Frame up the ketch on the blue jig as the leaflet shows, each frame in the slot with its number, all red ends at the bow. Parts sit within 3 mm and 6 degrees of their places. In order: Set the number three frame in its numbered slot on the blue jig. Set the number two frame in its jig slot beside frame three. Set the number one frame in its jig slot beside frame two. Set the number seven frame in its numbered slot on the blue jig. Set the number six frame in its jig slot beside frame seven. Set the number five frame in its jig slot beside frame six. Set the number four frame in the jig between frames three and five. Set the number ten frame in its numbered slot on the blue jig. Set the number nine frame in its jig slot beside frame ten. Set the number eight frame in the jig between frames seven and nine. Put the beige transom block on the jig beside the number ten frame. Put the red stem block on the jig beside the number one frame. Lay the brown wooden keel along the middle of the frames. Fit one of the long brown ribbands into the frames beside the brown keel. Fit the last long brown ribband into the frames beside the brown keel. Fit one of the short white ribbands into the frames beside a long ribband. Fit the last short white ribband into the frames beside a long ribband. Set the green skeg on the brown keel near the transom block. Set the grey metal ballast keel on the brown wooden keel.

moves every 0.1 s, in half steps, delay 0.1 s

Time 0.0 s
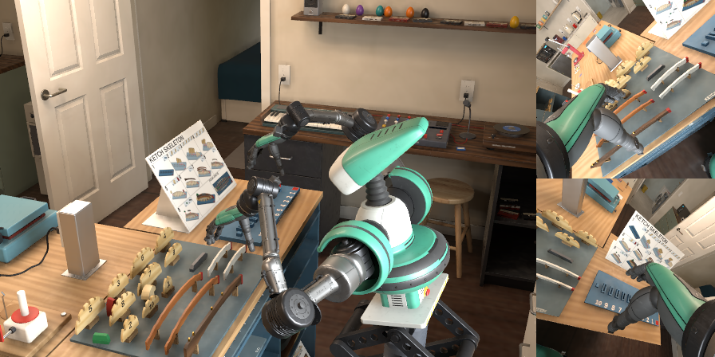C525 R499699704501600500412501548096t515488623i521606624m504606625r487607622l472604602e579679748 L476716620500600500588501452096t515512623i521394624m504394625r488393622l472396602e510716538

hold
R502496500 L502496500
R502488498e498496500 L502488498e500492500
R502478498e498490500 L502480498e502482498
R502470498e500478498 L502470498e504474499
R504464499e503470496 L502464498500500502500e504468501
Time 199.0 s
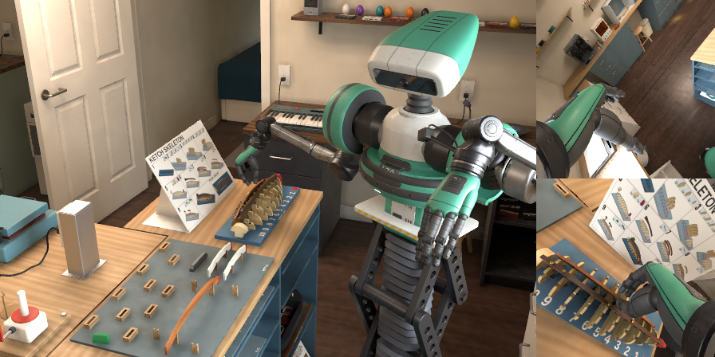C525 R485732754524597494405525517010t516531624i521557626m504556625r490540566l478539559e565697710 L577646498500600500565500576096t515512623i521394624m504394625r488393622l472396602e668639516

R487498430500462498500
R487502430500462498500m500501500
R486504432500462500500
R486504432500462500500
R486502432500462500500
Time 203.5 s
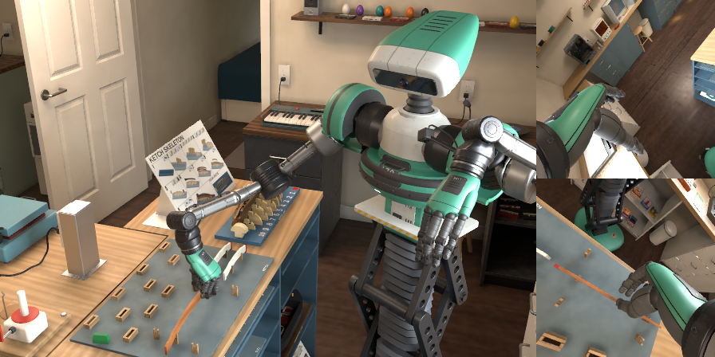C525 R454746604471595511590531468010t516531624i521557626m504557625r490540566l478539559e502689661 L577646498500600500565500576096t515512623i521394624m504394625r488393622l472396602e668639516

R500500500
hold
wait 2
Rt499492500i500495498m501495497
hold
Rt499491500i500495498m501495497
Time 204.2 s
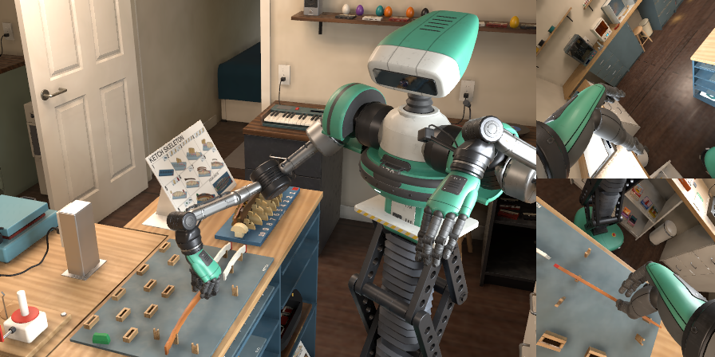C525 R455746604471595511589531468012t515526624i521553624m504553623r490540566l478539559e502689662 L577646498500600500565500576096t515512623i521394624m504394625r488393622l472396602e668639516

Rt499492500i500496498m500495497
Ri500496498m500495497
Rm500496497
Ri500497498
hold
Rm500499500
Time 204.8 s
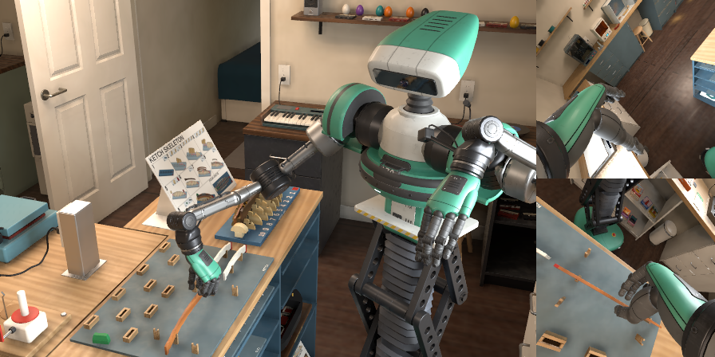C525 R455746604471595511589531468013t514518624i521546620m505546618r490540566l478539559e502689662 L577646498500600500565500576096t515512623i521394624m504394625r488393622l472396602e668639516

Ri499499499
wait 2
R500510502
R502522502
R502528502500500498500
R500528500
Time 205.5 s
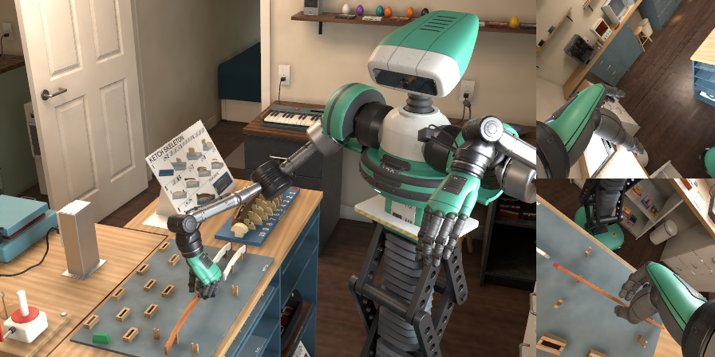C525 R455750604472595511590531468013t514518624i520545620m505546618r490540566l478539559e503689661 L577646498500600500565500576096t515512623i521394624m504394625r488393622l472396602e668639516

R498520500
R498512502
R495506503
R496502501
hold
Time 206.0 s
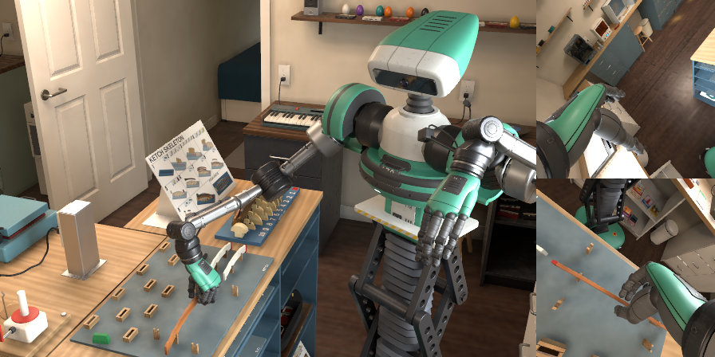C525 R454753605472595511590530468013t514518624i520545620m505546618r490540566l478539559e503689660 L577646498500600500565500576096t515512623i521394624m504394625r488393622l472396602e668639516

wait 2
Rt501505501
hold
R500500502t501505500
Rt501507500
Rt501507500
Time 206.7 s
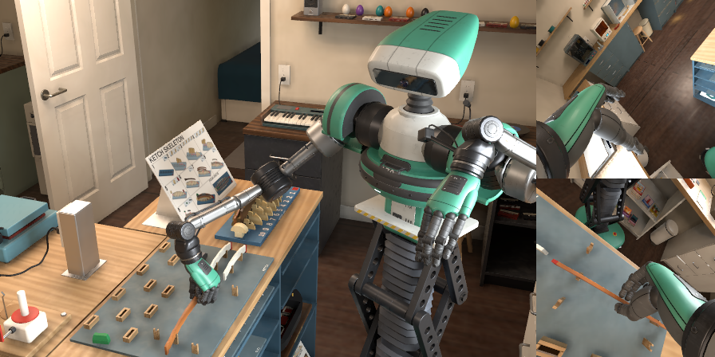C525 R454753605472595511590530468007t515523625i520545620m505546618r490540566l478539559e503689660 L577646498500600500565500576096t515512623i521394624m504394625r488393622l472396602e668639516

Rt501507500
Rt501506499
Rt501507499i500499500
Rt501508499i500498500
Rt500508499i500497499m500500499
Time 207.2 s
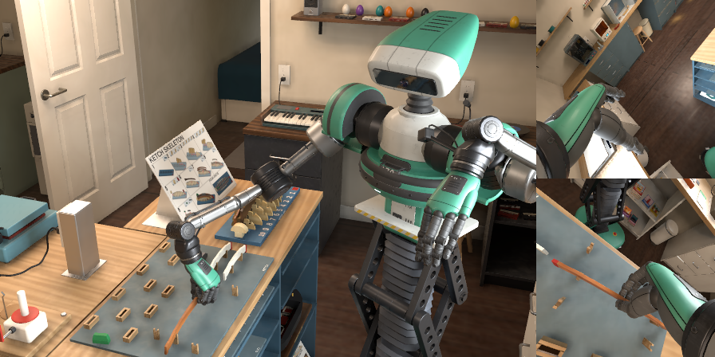C525 R454753605472595511590530468002t516529625i520546620m505547619r490540566l478539559e503689660 L577646498500600500565500576096t515512623i521394624m504394625r488393622l472396602e668639516

R500500500
Ri500496498
R500498500t500506498i500497498m500499499
R500486500
R502472502
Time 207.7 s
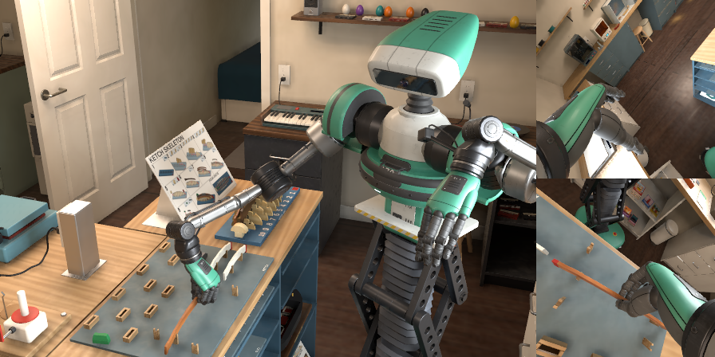C525 R454752605472595511590530468001t516530625i520546620m504547618r490540566l478539559e503689660 L577646498500600500565500576096t515512623i521394624m504394625r488393622l472396602e668639516

R504458509498498500500
R510448522498496500500
R523444551500492498500
R535446576501490496500
R540452591499488496500e504474611
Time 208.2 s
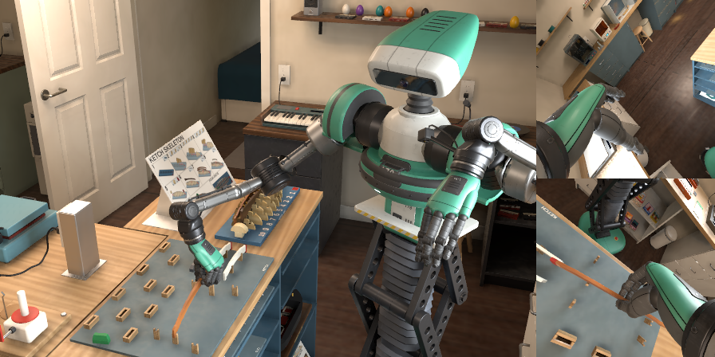C525 R458739615472596509592529472001t516530625i520546620m504547618r490540566l478539559e503689674 L577646498500600500565500576096t515512623i521394624m504394625r488393622l472396602e668639516

R543456596499488496500e499450622
R545460596499488496500e504432621
R545462596499486494500e512426610
R545460598499486494500e522420602
R541462595499488494500e527414593
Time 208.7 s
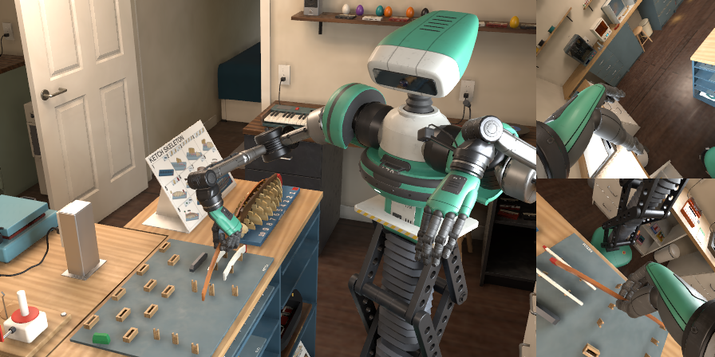C525 R470728640474597504595526484001t516530625i520546620m504547618r490540566l478539559e506671705 L577646498500600500565500576096t515512623i521394624m504394625r488393622l472396602e668639516

R534468578499490496500e524416570
R528474558501492496500e524444547
R524478547501492496500e533490533
R517486538e534512525
R511490529500498498500e523508517
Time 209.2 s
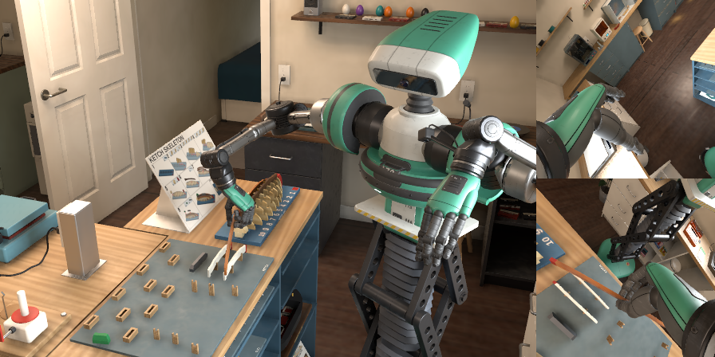C525 R478721656477597501597523491001t516530625i520546620m504547618r490540566l478539559e515661718 L577646498500600500565500576096t515512623i521394624m504394625r488393622l472396602e668639516

R505494515e511500508
hold
hold
hold
hold
B498497498
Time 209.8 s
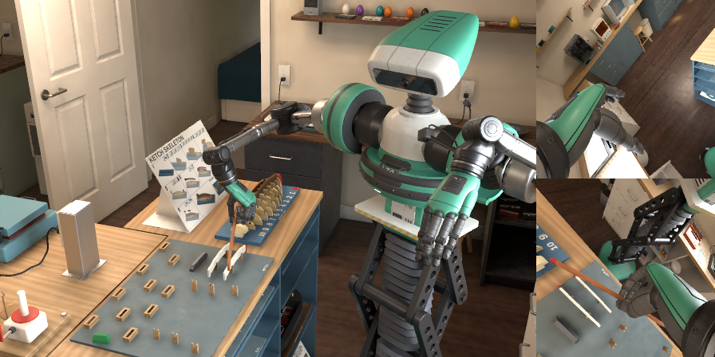C525 R479720658477597502597523491001t516530625i520546620m504547618r490540566l478539559e516661719 L577646498500600500565500576096t515512623i521394624m504394625r488393622l472396602e669639516

B494493495
B489487491
B485483488
B481478485
B477475482
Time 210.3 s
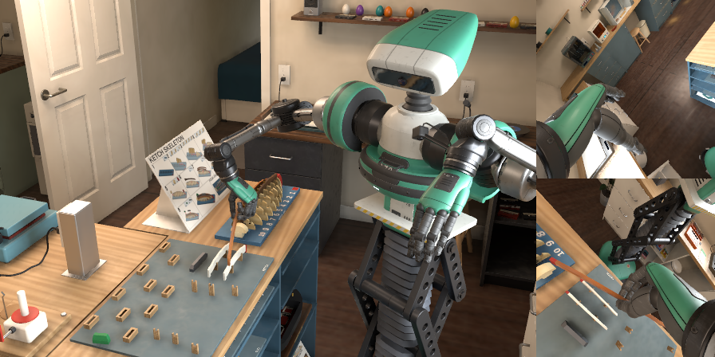C525 R480720668477597503597523488001t516530625i520546620m504547618r490540566l478539559e520661731 L574646506500600501568500574096t515512623i521394624m504394625r488393622l472396602e665639523

B474471480
B473469478
B471467476
B470466475
B469465475
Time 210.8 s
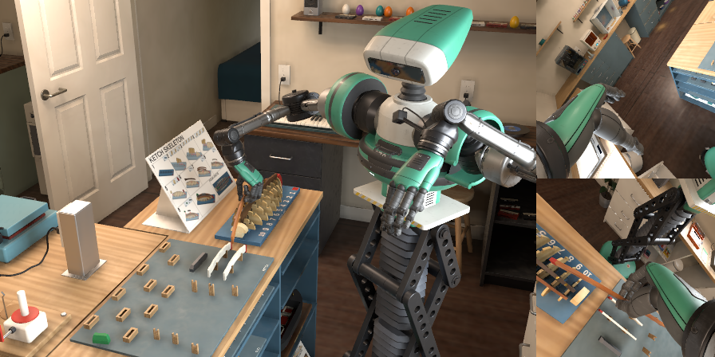C525 R485720700478597504595523481001t516530625i520546620m504547618r490540566l478539559e531661760 L565646530500600500573500568096t515512623i521394624m504394625r488393622l472396602e657639540

B469466475
B469466476
B471468477
B473470479
B476473480
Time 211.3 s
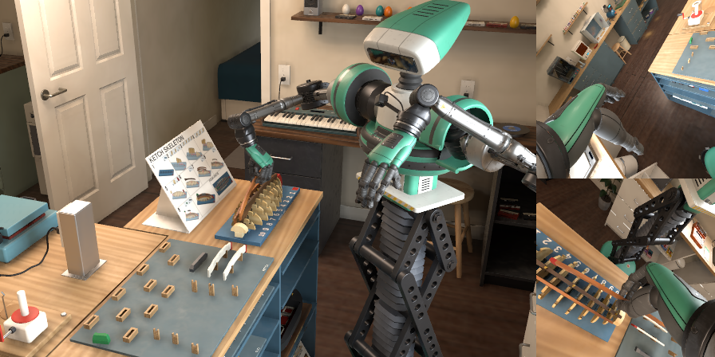C525 R495721735478597506593523472001t516530625i520546620m504547618r490540566l478539559e545661789 L559646559500600500579500561096t515512623i521394624m504394625r488393622l472396602e652639559

B479476483
B483480486
B487484489
B491489492
B494494495
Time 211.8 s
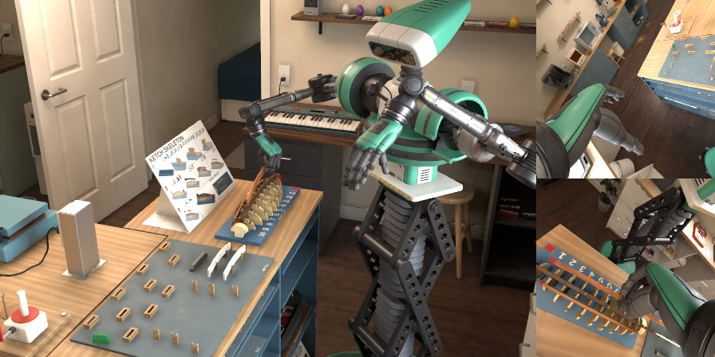C525 R502721755478597507592523467001t516530625i520546620m504547618r490540566l478539559e554662805 L556646576500600500582500557096t515512623i521394624m504394625r488393622l472396602e649639569

hold
hold
hold
hold
hold
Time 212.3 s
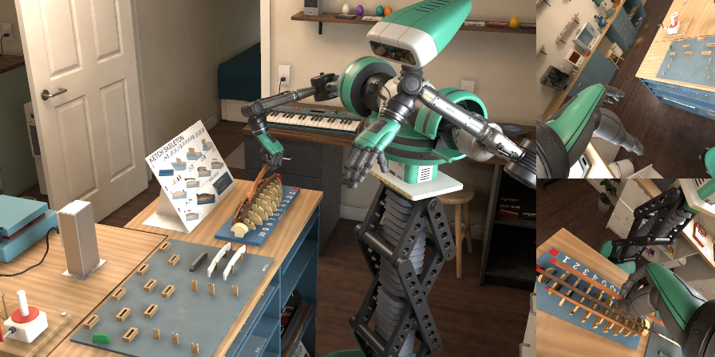C525 R502720756478597508591523466001t516530625i520546620m504547618r490540566l478539559e554661806 L556646576500600500583500556096t515512623i521394624m504394625r488393622l472396602e649639570

hold
hold
hold
hold
R503516496
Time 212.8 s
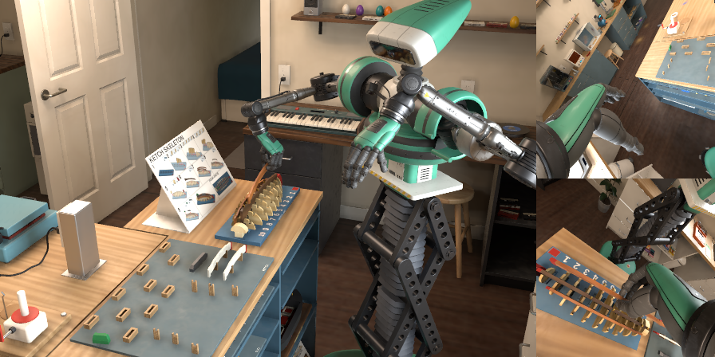C525 R502720756478597508591523466001t516530625i520546620m504547618r490540566l478539559e554661806 L556646576500600500583500556096t515512623i521394624m504394625r488393622l472396602e649639570

R505536495500498500500
R505556497
R502566498
R500554500
R500534500
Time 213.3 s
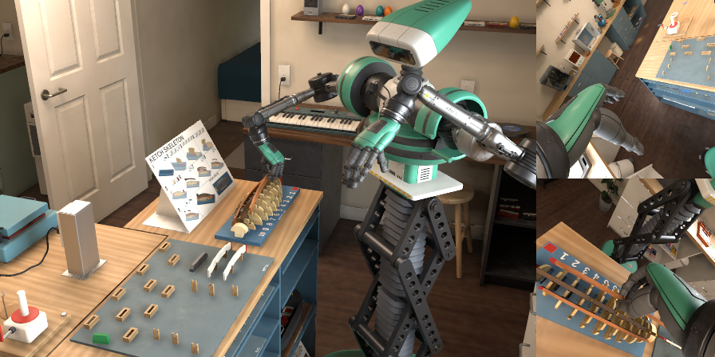C525 R503733756479597508592523467001t516530625i520546620m504547618r490540566l478539559e552662805 L556646576500600500583500556096t515512623i521394624m504394625r488393622l472396602e649639570

R500516498
R500506498
R500502500
hold
hold
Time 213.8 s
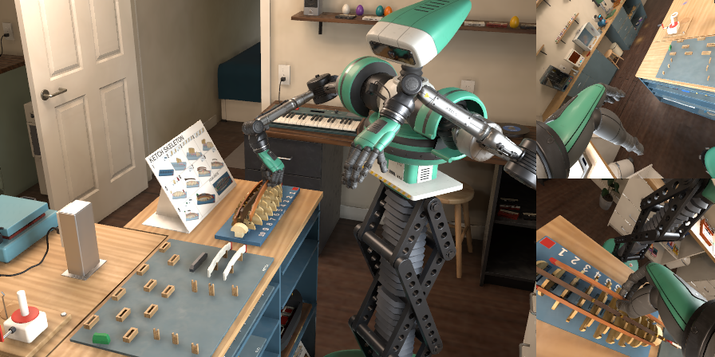C525 R503737755478597508592523467001t516530625i520546620m504547618r490540566l478539559e552663805 L556646576500600500583500556096t515512623i521394624m504394625r488393622l472396602e649639570

hold
hold
R500502500
R500506502498502502500
R499508504495502503500
R501510504495502505500
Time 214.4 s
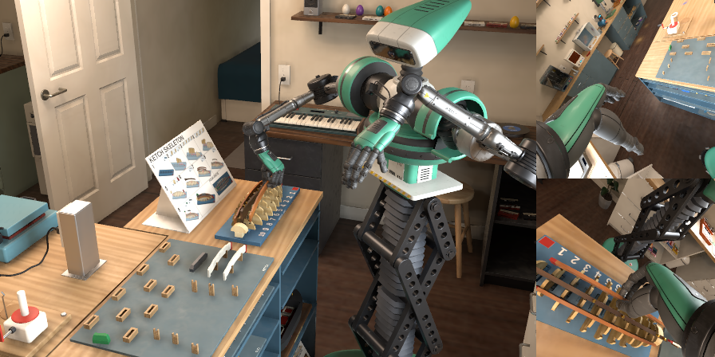C525 R503738756477597506591523466001t516530625i520546620m504547618r490540566l478539559e553663805 L556646576500600500583500556096t515512623i521394624m504394625r488393622l472396602e649639570

R501510504497502506500
R499510504497502504500
R500510502e500498500
R500512500
R500512500
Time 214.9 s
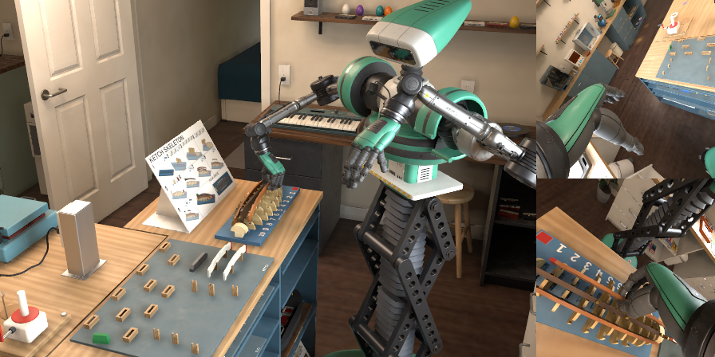C525 R503741756475597504590525464001t516530625i520546620m504547618r490540566l478539559e555664805 L556646576500600500583500556096t515512623i521394624m504394625r488393622l472396602e649638570

R500510500
R500510500
R500510500
R500512500
R500512500
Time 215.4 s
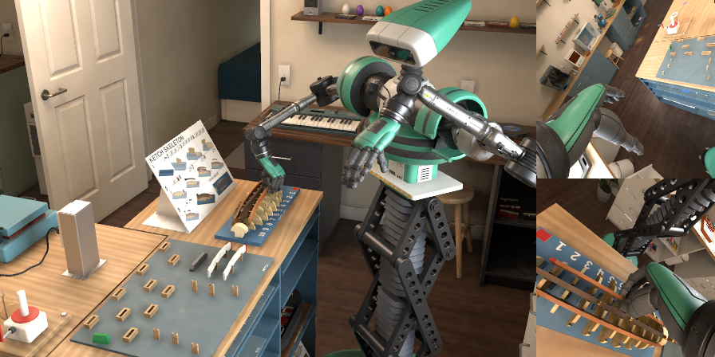C525 R503744756475597504590525464001t516530625i520546620m504547618r490540566l478539559e555665805 L556646576500600500583500556096t515512623i521394624m504394625r488393622l472396602e649638570

R500508500
hold
R500502500
hold
R500500500
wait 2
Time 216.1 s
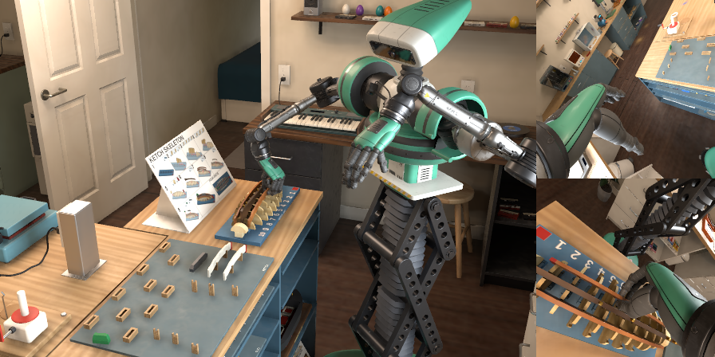C525 R503745756475597504590525464001t516530625i520546620m504547618r490540566l478539559e555666804 L556646576500600500583500556096t515512623i521394624m504394625r488393622l472396602e649638570

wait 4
Rt500502500i500505502m500505503
hold
Ri500505502
Ri500505502m499505503
Ri500503501
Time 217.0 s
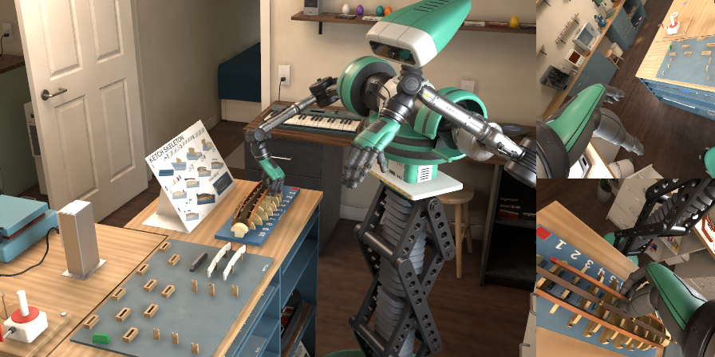C525 R503745756475597504590525464007t516530625i520552622m504552621r490540566l478539559e555666804 L556646576500600500583500556096t515512623i521394624m504394625r488393622l472396602e649638570

Rt500501500
Ri500500501m500502502
Rt500500499
Ri500501500m500502501
Ri500501501m500501501
Rt500502500
Rt500503500
Rt500505500
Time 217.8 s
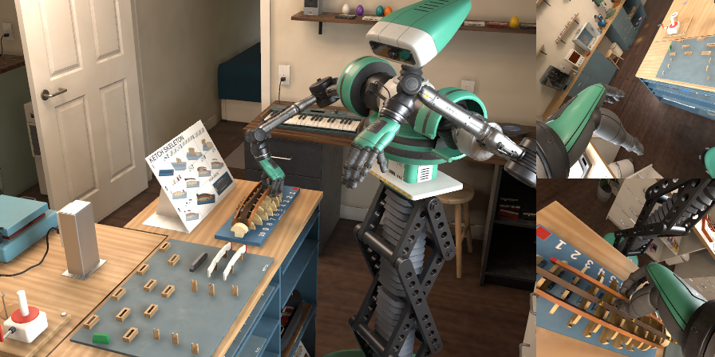C525 R503745756475597504590525464011t516530625i520555625m504557625r490540566l478539559e555666804 L556646576500600500583500556096t515512623i521394624m504394625r488393622l472396602e649638570

R498498500
R496498501
R498498502t500502500i500501500
R498496502t499499500
R498494502t499497500
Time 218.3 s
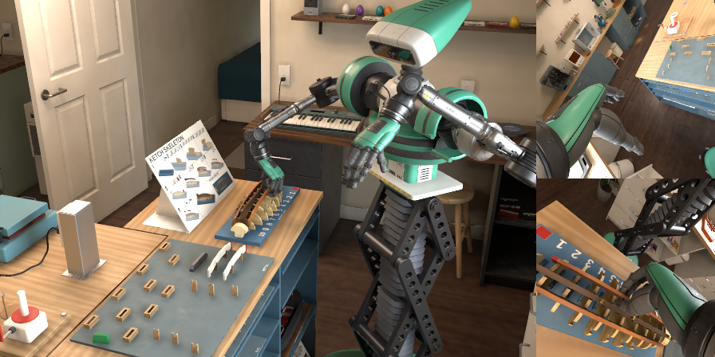C525 R502745757475597504590525464009t516533625i520555625m504557625r490540566l478539559e554666804 L556646576500600500583500556096t515512623i521394624m504394625r488393622l472396602e649638570

R500490500t499497499
R502486500t500499499
R500480500t501500500
R500472498t501501500i501501500
R498464489
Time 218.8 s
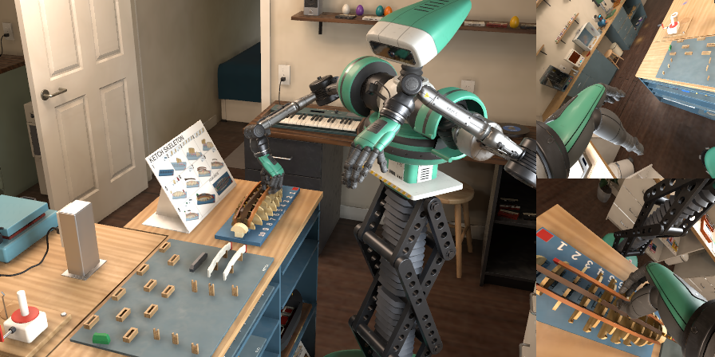C525 R502740757475597504590525464011t516531624i521556625m504557625r490540566l478539559e555664805 L556646576500600500583500556096t515512623i521394624m504394625r488393622l472396602e649638570

R491460462i500501501
R484466434e459504480
R479484419502500500500e460548462
R477502408502500500500e464582442
R476512400502500500500e461588427
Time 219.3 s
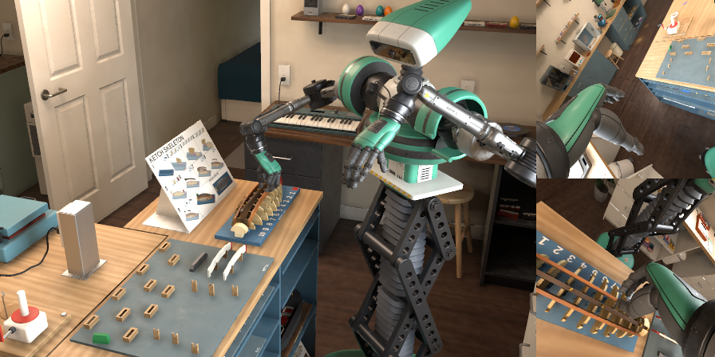C525 R498735740475597506590525465011t516531624i521557626m504557625r490540566l478539559e546672797 L556646576500600500583500556096t515512623i521394624m504394625r488393622l472396602e649638570

R473514393502500502500
R474516391502500502500
R474516389502500502500
R474516391502498502500
R474516391502498502500
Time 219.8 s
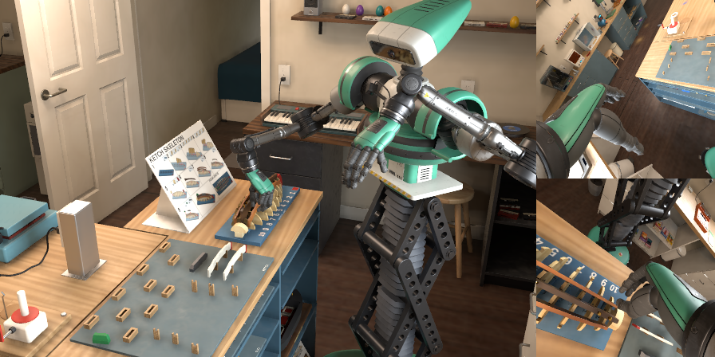C525 R491739710474596508590527466011t516531624i521557626m504557625r490540566l478539559e534688773 L556646576500600500583500556096t515512623i521394624m504394625r488393622l472396602e649639570

R473518393
R475518394502500502500
R475518394
R475518394500500502500
R477520404500500502500
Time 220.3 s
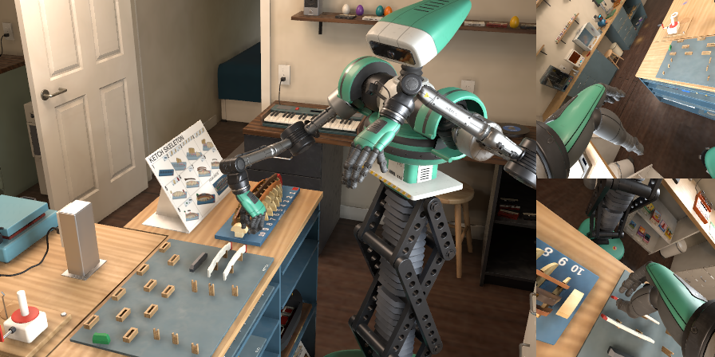C525 R484744682473596510590529467011t516531624i521557626m504557625r490540566l478539559e526690744 L556646576500600500583500556096t515512623i521394624m504394625r488393622l472396602e649639570

R480522421502500502500
R487522449
R496520477
R499514496
R500508500
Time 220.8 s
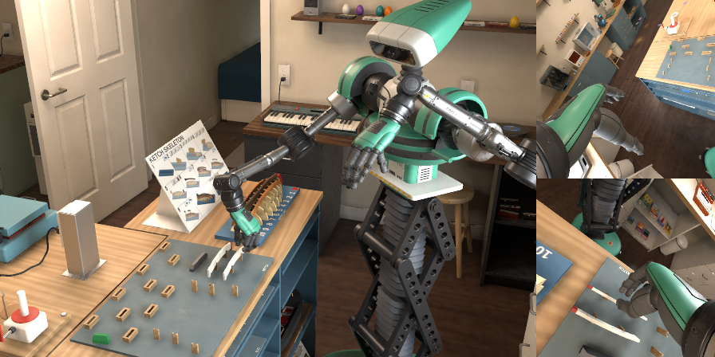C525 R481749669472595511590530467011t516531624i521557626m504557625r490540566l478539559e524687730 L556646576500600500583500556096t515512623i521394624m504394625r488393622l472396602e649638570

hold
hold
hold
hold
hold
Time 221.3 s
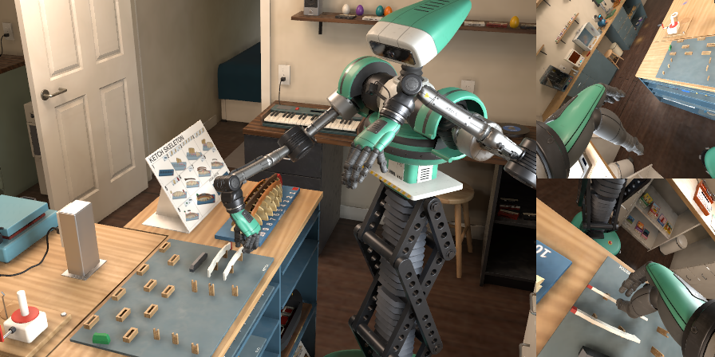C525 R481750669472595511590530467011t516531624i521557626m504557625r490540566l478539559e524688730 L556646576500600500583500556096t515512623i521394624m504394625r488393622l472396602e649638570

Rt500496500i500499500m500497500
Rt499492500i500495498m501495497
Rt499492500i500495498m501495497
Rt499491500i500495498m501495497
Rt499493500i500496498m500495497
Rm500496497
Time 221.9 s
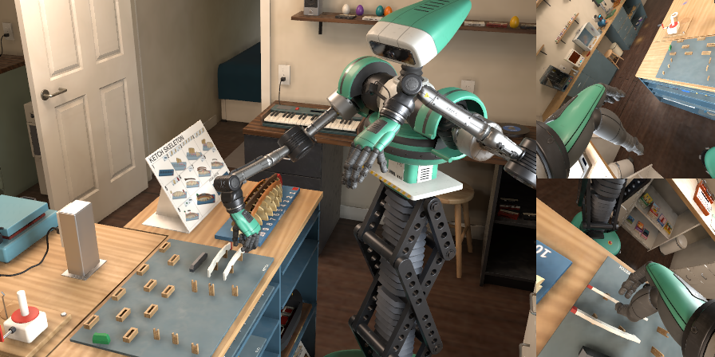C525 R481750669472595511590530467015t515521624i521551623m505551622r490540566l478539559e524688730 L556646576500600500583500556096t515512623i521394624m504394625r488393622l472396602e649638570

Ri500498499m500497498
Ri500498499m500498498
Ri500498499
hold
Ri500499499
Ri500499499
R500502500i500499499
R498514502502498502500i500499499
R498528502
